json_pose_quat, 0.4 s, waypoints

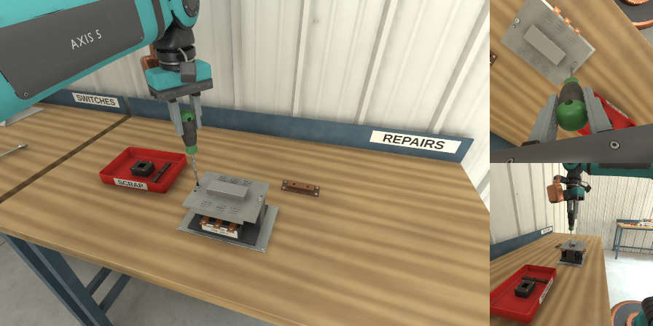R 556 -13 264, 1 0 -100, -84 55 0, 31. Base. Camera 146 -290 515, 76 28 -59, 34 -94 -2
{"arm": {"position": [0.556, -0.013, 0.264], "rotation": [0.002, -0.474, 0.880, -0.001], "gripper": 0.031}, "base": [0.000, 0.000, 0.000]}

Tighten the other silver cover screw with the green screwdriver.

{"arm": {"position": [0.554, -0.009, 0.263], "rotation": [0.000, -0.004, 1.000, 0.002], "gripper": 0.000}}
